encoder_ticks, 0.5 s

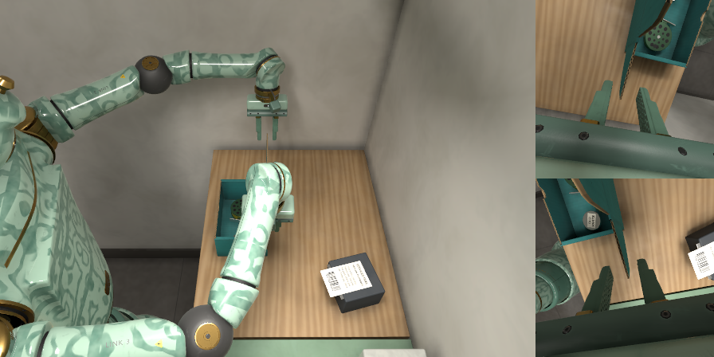R joints 83 9 -65 74 113 -119 -155, 548 -3 228, 5 19 -98, 96 -27 0, 33. L joints 105 26 -112 36 -92 105 -131, 631 303 233, -5 -19 -98, -97 26 0, 33. Torso joints 340. Base. Camera 405 -503 986, 18 64 -75, 96 -27 1
2993,2151,1309,2887,3337,693,286,33,3245,2347,772,2463,997,3247,556,33,340,0,0,2048

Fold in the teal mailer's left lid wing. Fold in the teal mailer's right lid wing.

2951,2126,1307,2858,3269,735,248,20,3205,2366,793,2522,1001,3171,617,20,340,0,0,2048
